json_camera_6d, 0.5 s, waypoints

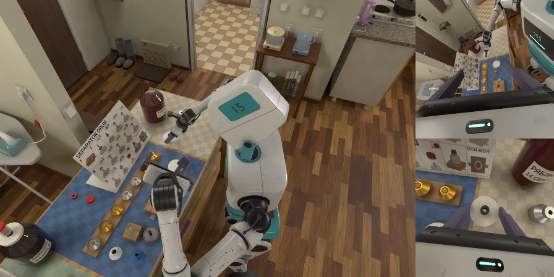R -224 -16 1558, -49 40 78, 35 -72 59, 84. L -136 89 899, -12 -22 97, 88 42 20, 128. Camera 1269, 0 -63 -77
{"right": {"position": [-0.224, -0.016, 1.558], "rotation": [-0.799, -0.563, -0.211, 0.354, -0.724, 0.592], "gripper": 0.084}, "left": {"position": [-0.136, 0.089, 0.899], "rotation": [0.452, -0.880, -0.144, 0.884, 0.421, 0.201], "gripper": 0.128}}

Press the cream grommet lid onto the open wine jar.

{"right": {"position": [-0.272, -0.191, 1.501], "rotation": [-0.712, -0.695, -0.104, 0.555, -0.647, 0.524], "gripper": 0.075}, "left": {"position": [-0.136, 0.089, 0.899], "rotation": [0.452, -0.880, -0.144, 0.884, 0.421, 0.201], "gripper": 0.128}}
